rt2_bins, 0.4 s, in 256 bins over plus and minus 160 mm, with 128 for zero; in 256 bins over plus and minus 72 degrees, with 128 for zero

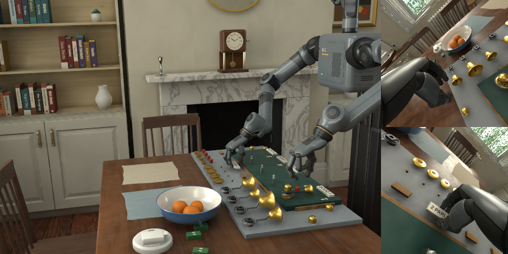R 557 -61 43, 0 0 -100, 100 4 0, 19, tips 16 28 123, 25 64 125, 6 64 124, -13 42 57. L 477 476 184, 0 0 -100, -100 -3 0, 29, tips 16 -24 123, 26 -70 124, 6 -70 124, -13 -40 66. Base. Camera 1011 1602 654, -14 -96 -24, -99 15 -3

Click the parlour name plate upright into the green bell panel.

0 120 137 159 128 128 128 244 128 128 128 128 128 128 128 128 128 128 128 128 128 128 128 128 128 128 178 128 128 128 128 128 128 128 128 128 128 128 128 128 128 128
